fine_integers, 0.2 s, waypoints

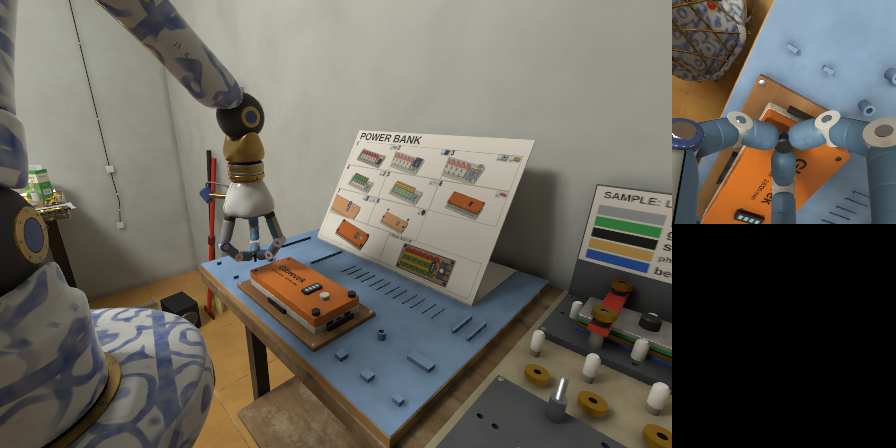R 349 201 923, 1 1 -100, 98 17 1, 10, tips 0 -13 132, 11 6 132, -12 6 132. Base. Camera 197 -349 1184, 48 81 -33, 86 -51 -1
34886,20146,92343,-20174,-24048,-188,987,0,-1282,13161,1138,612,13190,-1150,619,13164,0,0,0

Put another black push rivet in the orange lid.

34453,19090,92020,-20205,-24069,-19,0,0,-1112,13079,938,459,13076,-955,475,13057,1,16,3
